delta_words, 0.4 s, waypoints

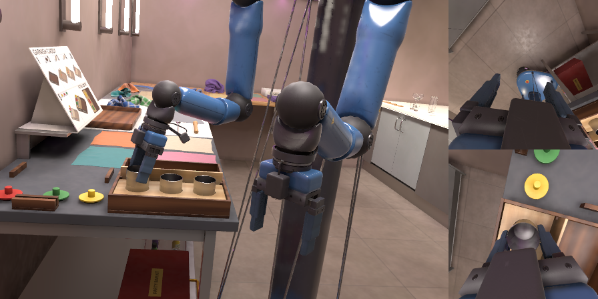R -195 353 978, -26 95 -16, -52 0 86, 60. L 129 302 606, 0 100 0, -74 0 67, 94. Base. Camera 1286, 3 26 97, 99 -10 0

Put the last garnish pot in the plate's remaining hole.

R down 9 away 1 tipaway 0 close 6 L right 0 B500500500
